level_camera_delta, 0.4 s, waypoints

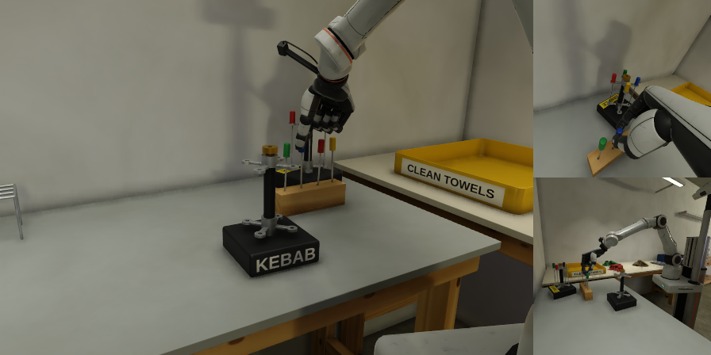R 91 233 1065, -33 93 15, 38 -2 92, 2, tips 21 48 176, 23 80 178, 9 64 89, -14 60 80, -31 59 72. Camera 417, 0 30 96, 100 -1 0

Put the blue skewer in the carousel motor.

R501433485500497500498t501510497i501490497m500500500r500500500l501500500
